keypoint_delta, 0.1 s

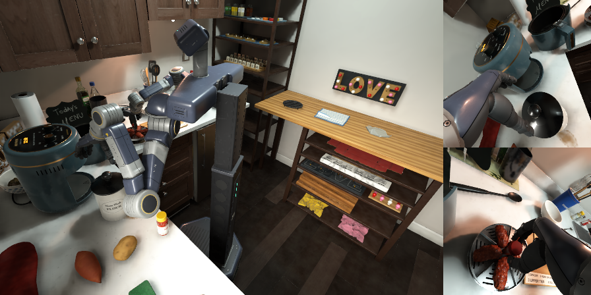R -507 715 1259, 1 100 0, -51 0 86, 34, tips 15 22 124, 24 71 125, 6 71 125, -10 41 63, -22 40 57. L -431 536 689, 0 100 0, 93 0 -37, 96, tips 15 12 123, 21 -106 124, 4 -106 125, -13 -107 122, -28 -104 102. Base. Camera 818, 3 56 83, 100 -5 0

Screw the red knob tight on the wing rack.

R500499501521501512479501484t500500500i500500500m500500500r500500502l501500502 L500500500 B500500500
